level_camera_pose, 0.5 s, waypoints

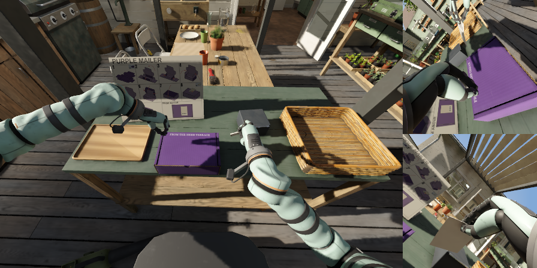R 132 386 324, -2 68 73, -3 -73 68, 0, tips 12 33 104, 18 42 105, 4 46 104. L -144 433 356, 5 100 1, -97 5 -25, 0, tips 13 -37 104, 18 -46 105, 4 -41 105. Base. Head 0 45. Camera 579, 0 78 63, 100 0 0
R533596331498568573497427568000t500500500i500500500m500500500 L464608339505600501403505475000t500500500i500500500m500500500 B500500500 E500500

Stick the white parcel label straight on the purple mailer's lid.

R504598330501560580499420560000t500504499i499496498m500499499 Lt500497499i500502499m500501499 E501500
